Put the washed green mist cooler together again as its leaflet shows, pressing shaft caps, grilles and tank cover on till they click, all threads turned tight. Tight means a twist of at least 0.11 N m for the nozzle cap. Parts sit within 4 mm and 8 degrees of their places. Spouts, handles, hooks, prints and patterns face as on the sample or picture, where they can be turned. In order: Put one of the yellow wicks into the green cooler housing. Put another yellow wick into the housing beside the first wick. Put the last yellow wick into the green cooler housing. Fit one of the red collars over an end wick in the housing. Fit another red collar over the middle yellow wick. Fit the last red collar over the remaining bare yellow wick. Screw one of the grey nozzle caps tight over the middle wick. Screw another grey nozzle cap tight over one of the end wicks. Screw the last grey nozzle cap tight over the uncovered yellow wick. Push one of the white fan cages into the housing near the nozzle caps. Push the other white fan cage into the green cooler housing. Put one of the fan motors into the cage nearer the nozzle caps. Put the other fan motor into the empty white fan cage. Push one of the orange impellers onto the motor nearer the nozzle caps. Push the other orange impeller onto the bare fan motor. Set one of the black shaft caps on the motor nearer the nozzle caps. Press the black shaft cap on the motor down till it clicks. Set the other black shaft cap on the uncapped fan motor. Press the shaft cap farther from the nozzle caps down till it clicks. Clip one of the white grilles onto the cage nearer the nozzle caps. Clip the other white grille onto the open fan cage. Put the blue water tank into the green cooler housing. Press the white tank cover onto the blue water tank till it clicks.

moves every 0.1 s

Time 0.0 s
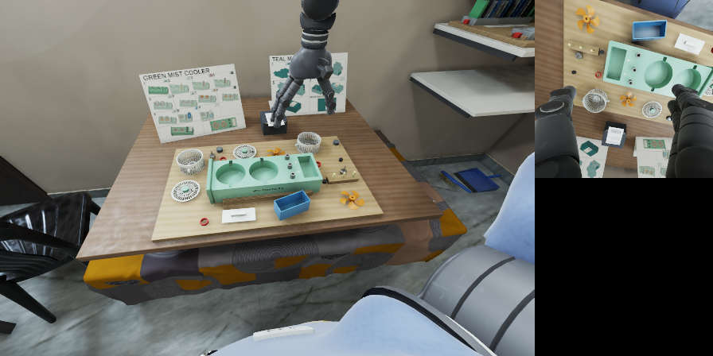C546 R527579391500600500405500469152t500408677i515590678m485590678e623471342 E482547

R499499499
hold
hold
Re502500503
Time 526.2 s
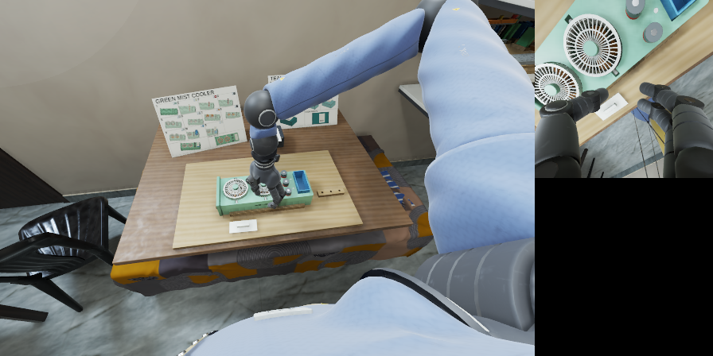C550 R495658360500600500583500445052t500462676i515536678m485536678e592529385 E482550

R473502480500482500500
R473503480500482500500m500502500e468502508
R473506480500482500500e466503507
R474508480500482500500e469507507
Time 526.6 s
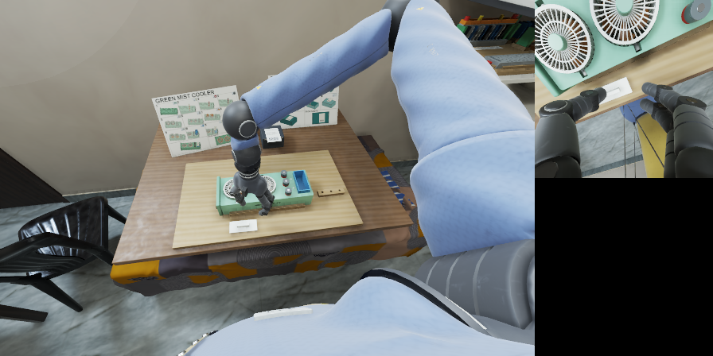C550 R484660351501600501595500469057t500459677i515539678m485539678e576530389 E482550

R475512480499483500500e468511506
R476516481499485501500
R482520485500489501500
R489519491501493500500
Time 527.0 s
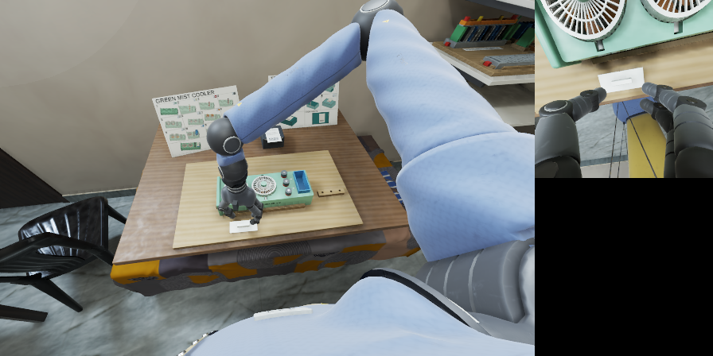C550 R476668345500600500599500489057t500459677i515539678m485540678e562536391 E482550

R495515495500497500500
R498509497
R499504498
hold
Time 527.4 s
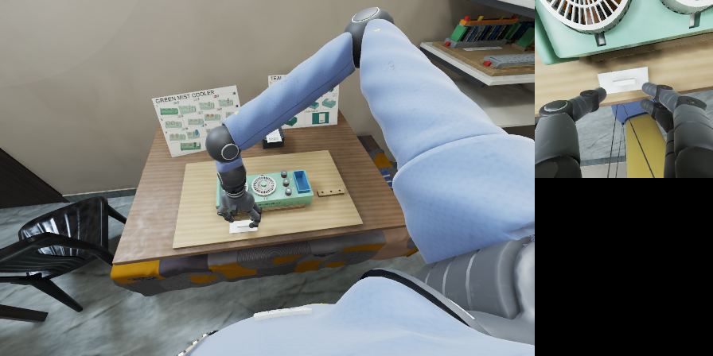C550 R475672344500600500600500490057t500459677i515539678m485540678e559540392 E482550

hold
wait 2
R500503499
R499508499
R499514499
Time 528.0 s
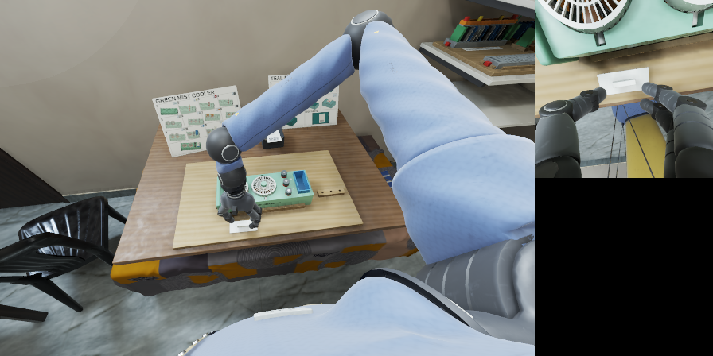C550 R475674344500600500600500490057t500459677i515539678m485540678e559541392 E482550

R499518498
R499518498e500512501
R499514499
R499509499
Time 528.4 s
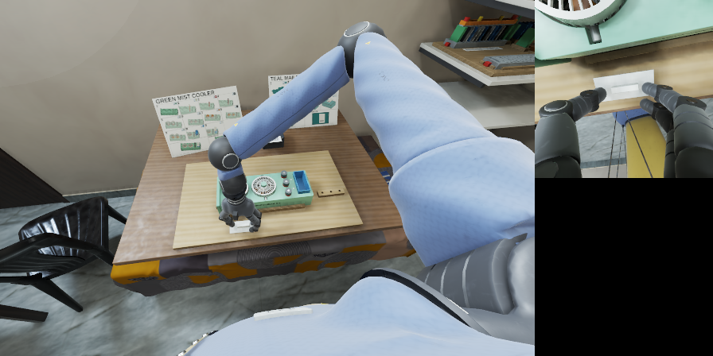C550 R474682344500600500600500490057t500459677i515539678m485540678e557547392 E482550

R500506498
R500502499
hold
Ri500501500
hold
Rt500505500i500496500m500496500
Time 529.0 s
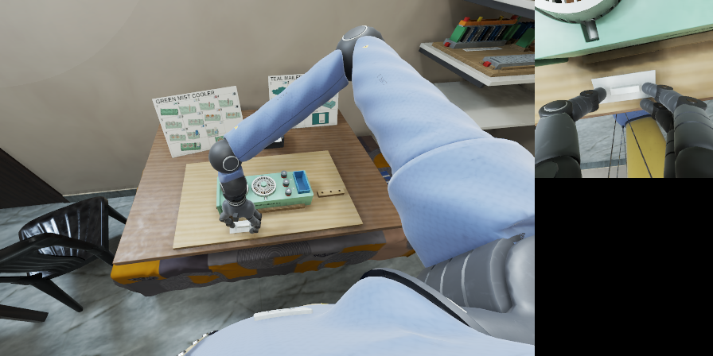C549 R474683344500600500600500490058t500459677i515539678m485540678e557548393 E482550

Rt500512500i500488500m500488500
Rt500513500
Rt500502499i500499500m500500499
Rt500501499i500498499m500502500
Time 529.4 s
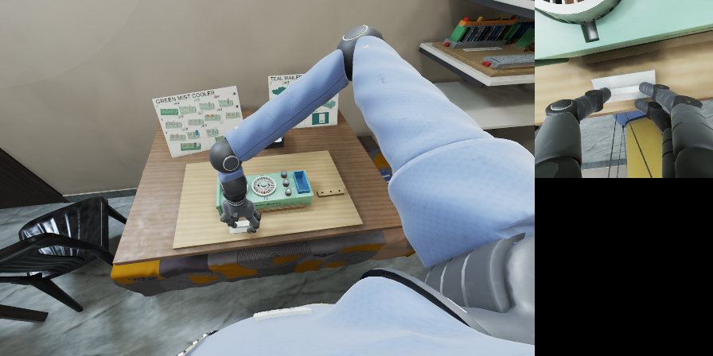C549 R474683344500600500600500490043t500467677i515534679m485530678e557548393 E482550

Rt500505497i500496498m500500499
R500499499t500508498i500494499m500496499
R500495499t500507498i500494499
R500488499t500509498i500491498m500495499
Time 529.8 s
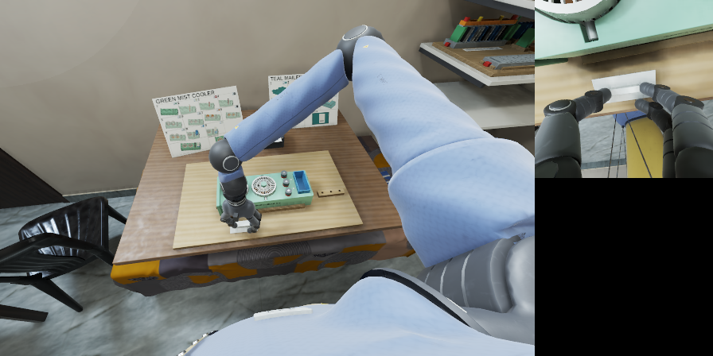C550 R475683344500600500600500490042t500468676i515535678m485530677e557548392 E482550

R501477500500503500500i500490498
R504468502500507500500
R507465505500512500500i500489498m500498500
R511469508500516500500
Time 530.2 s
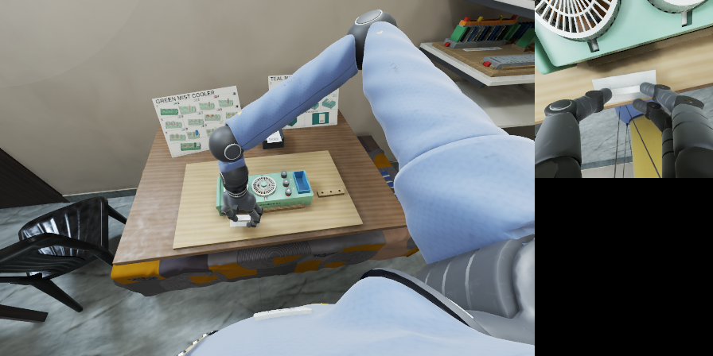C550 R476673345500600500599500483039t500469676i515535678m485526676e562540392 E482550

R514473511500518500500e528480495
R517478513500518499500
R519482514500518499500
R520485515500518500500
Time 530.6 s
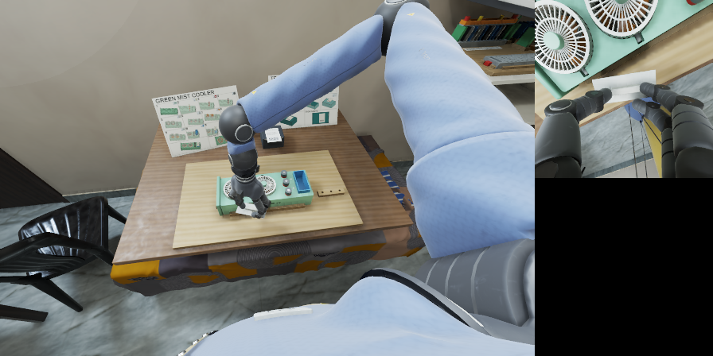C550 R484661351500600500589500454039t500469676i515535678m485525676e575532389 E482550

R522488516500518500500
R523491517500518499500
R523493518500518499500e533497491
R523494518500518500500e533497489
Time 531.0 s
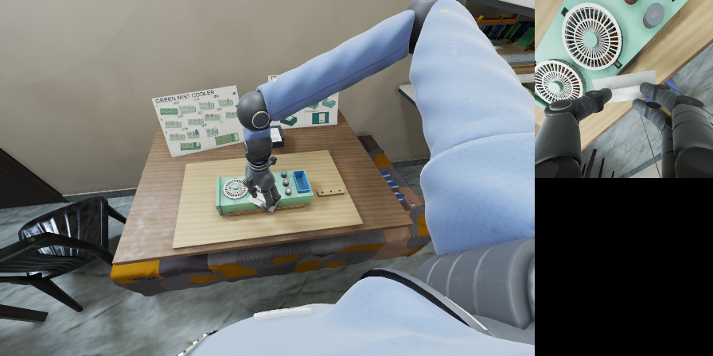C550 R494657359500600500573500432039t500469676i515535678m485525676e589530386 E482550

R523496517501518500500
R524497517501518499500
R524498518500518499500
R523498518500518500500
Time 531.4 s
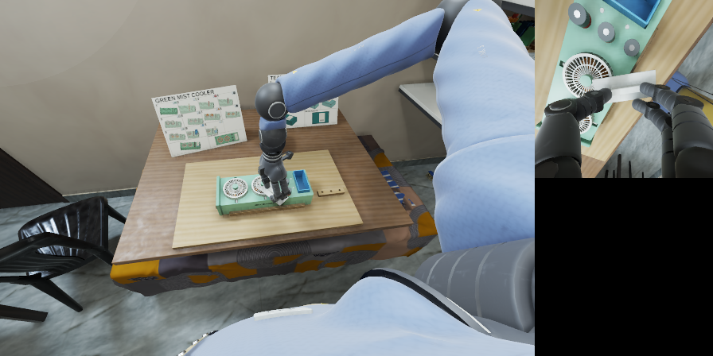C550 R504656368500600500552500415039t500469676i515535678m485525676e603530381 E482550

R524499518501518500500
R524499518501518499500e527502489
R524499517500518499500e527501488
R523499517500518500500e526503487
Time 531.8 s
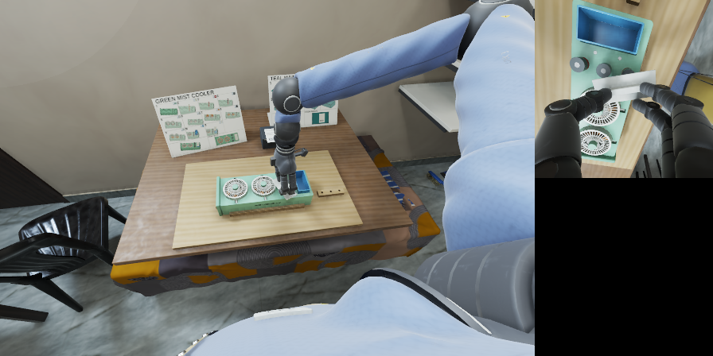C550 R513656375500600500530500405039t500469676i515535678m485525676e614531376 E482550

R524500518501518500500e528505486
R525499518501518500500e526505486
R525500518500516499500e525505487
R525500519500512499500e523504487
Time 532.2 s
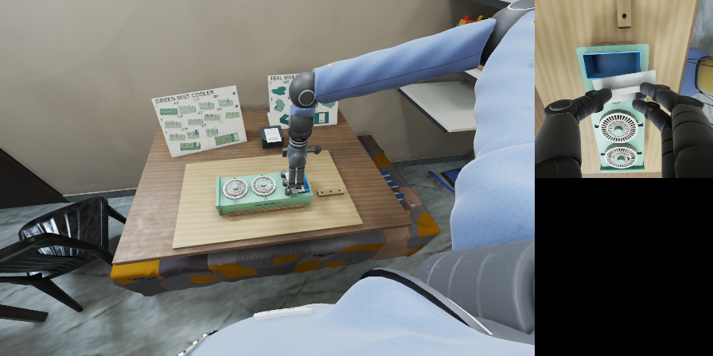C550 R526657384500600500501500400039t500469676i515535678m485525676e625533371 E482550

R520502515501507500500
R514502511501503500500
R507503505
R502503501
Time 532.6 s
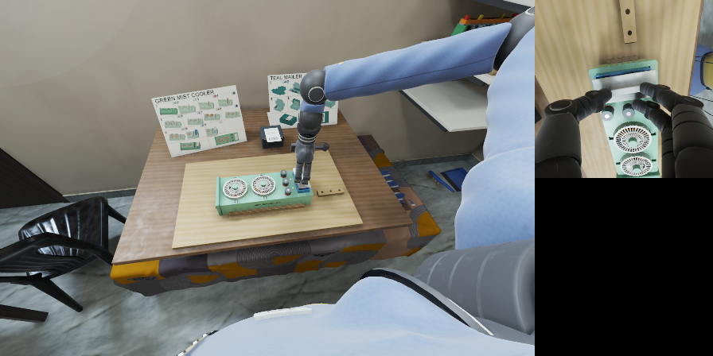C550 R532658390500600500494500400039t500469676i515535678m485525676e630534367 E482550

R500502499
hold
hold
hold
hold
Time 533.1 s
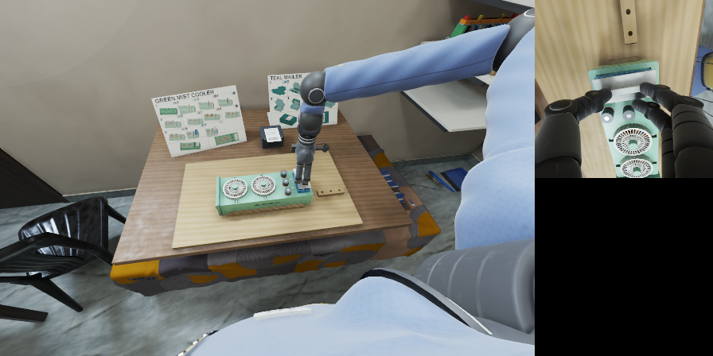C550 R533659390500600500494500400039t500469676i515535678m485525676e631534367 E482550

R500501499500502501500t500508499i500488498m500499500
R500504500500502502500
R500505500500501502500
R500504499t500509498i500487497m500499500
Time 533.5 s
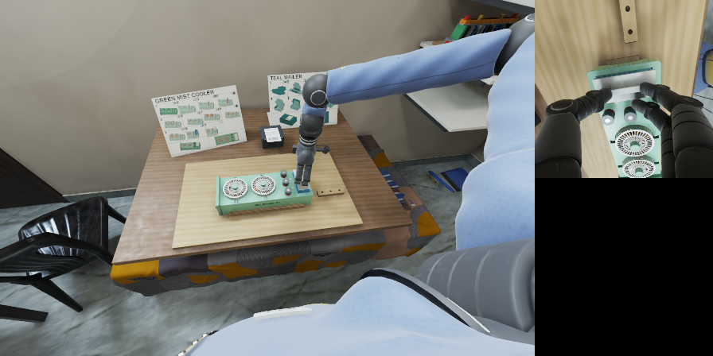C550 R533661390498600500492500400038t500469677i515535678m485524676e632536366 E482550

R499502498
hold
hold
hold
R499503499
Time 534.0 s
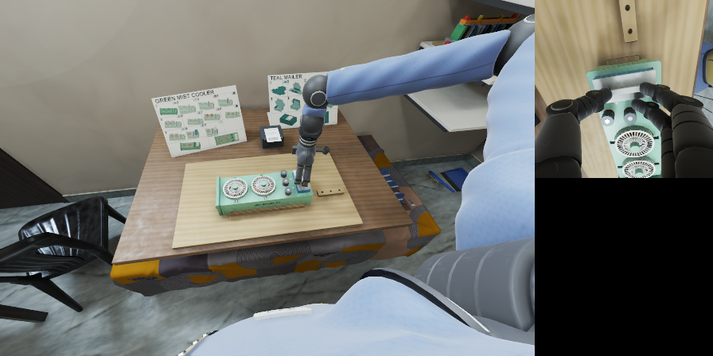C550 R533661390498600500492500400038t500469677i515535678m485524676e632536366 E482550

R499507499
R500510498
R500513498t500510497i500488498
R500517498
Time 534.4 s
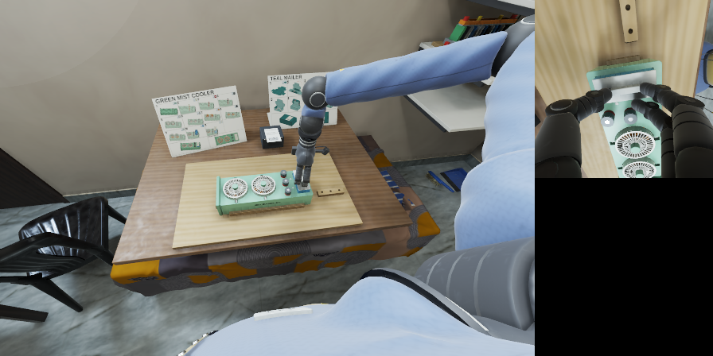C549 R533662391498600501492500400038t500469676i515535677m485524676e632537368 E482550

R500520498
R500520498
hold
hold
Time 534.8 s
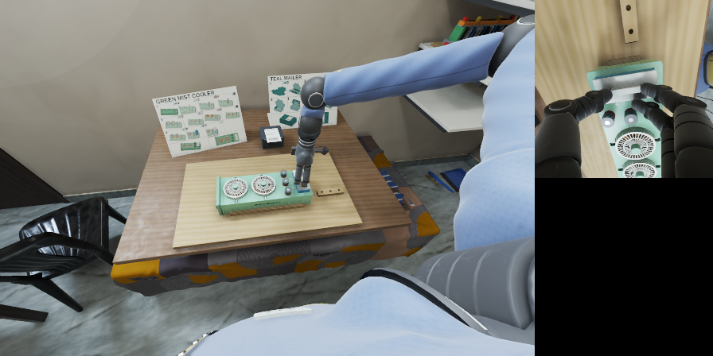C549 R533663392499600501492500400038t500470675i515536676m485524676e631538369 E482550

R500519497
R500514497e504506498
R500508497e507503496
R500504497e506503496
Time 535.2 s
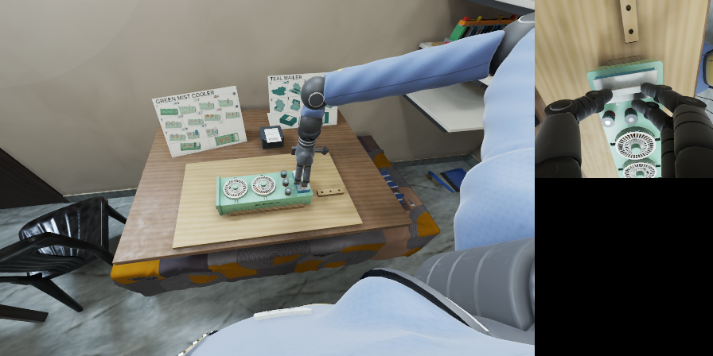C549 R533662391499600500492500400037t500470675i515536677m485524676e631536368 E482550

R500500497
R500500497
hold
hold
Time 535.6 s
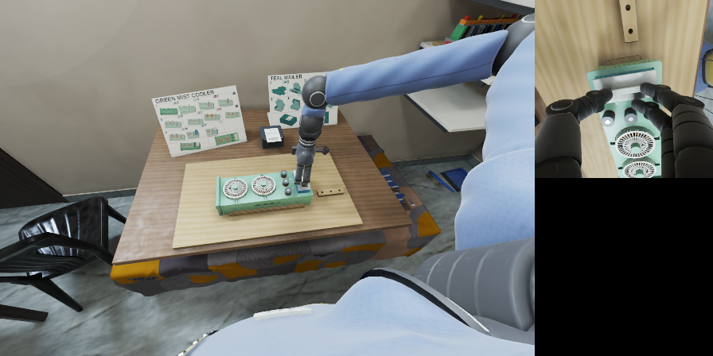C550 R533662390498600500492500400037t500470676i515535678m485524676e632536367 E482550

R499498497
R499496498
R500494498
R500494498
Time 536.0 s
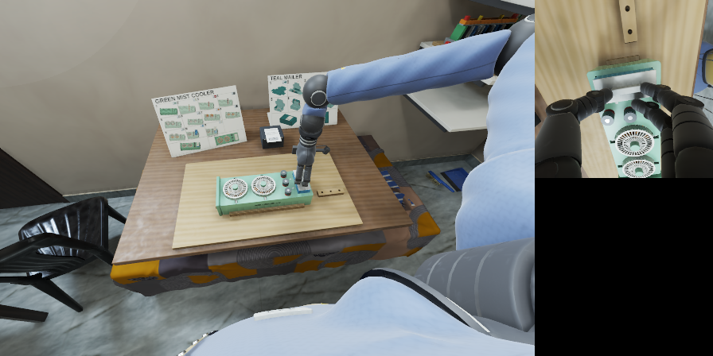C550 R533661390498600500492500400037t500470676i515536678m485524676e632536366 E482550

hold
R498497499
hold
hold
R500499499
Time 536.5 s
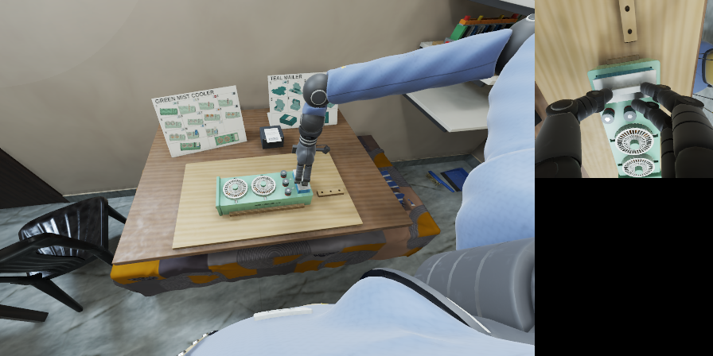C550 R533660390498600500492500400037t500470676i515536678m485524676e633536366 E482550

hold
hold
R499501499
R499504499
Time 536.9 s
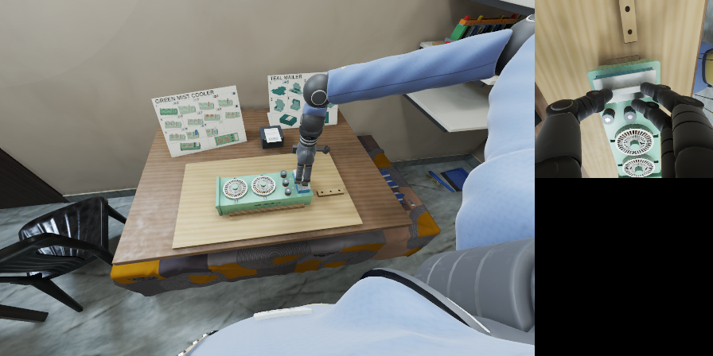C550 R533661390498600500492500400037t500470676i515536678m485524676e633536366 E482550

R499505499
R499504498
hold
hold
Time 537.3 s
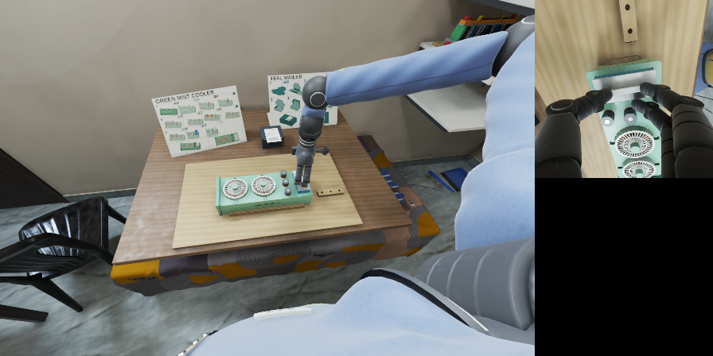C550 R533662390498600500492499400037t500469676i515535678m485524676e632537367 E482550

hold
Rt500505499i500494499
Rt500499500i500499500
Rt500498500i500501500m500502500
Rt500497500i500503500m500503500
Rt500496500i500505500m500505500
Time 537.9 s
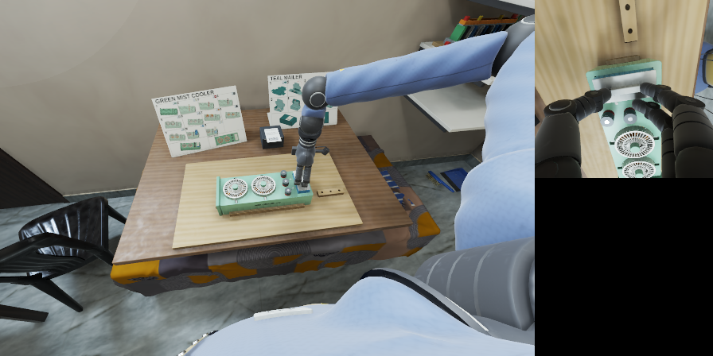C549 R533662390498600500492500400041t500468676i515536677m485526676e632537367 E482550

Rt500491501i500509501m500511501
Rt500490501i500510501m500511501
Rt500490501i500511501m500509501
Rt500491500i500510501m500505501
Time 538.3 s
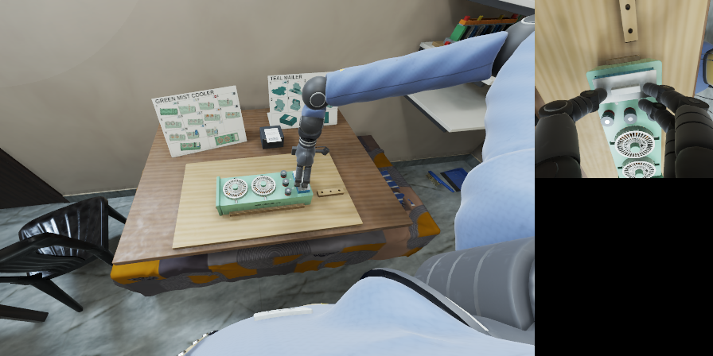C549 R533662390498600500492500400057t500460676i515541677m485537677e632537367 E482550

Ri500509502m500503501
R500499498t500495501i500508502
R500495498t500501500i500501501m500500501
R500487498t500512499i500492499m500493499
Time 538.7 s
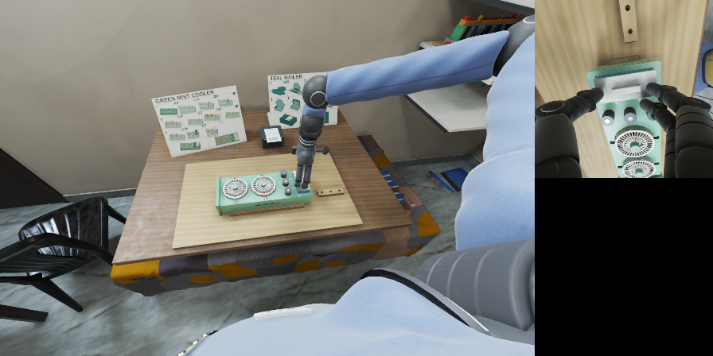C550 R533661390498600500492500400064t500456677i515545678m485538678e632537366 E482550

R499477498t500522496i500481497m500485497
R499471498t500528492i500477495m500480495e506485494
R499469499t500493501i500503501m500507501
R499469499
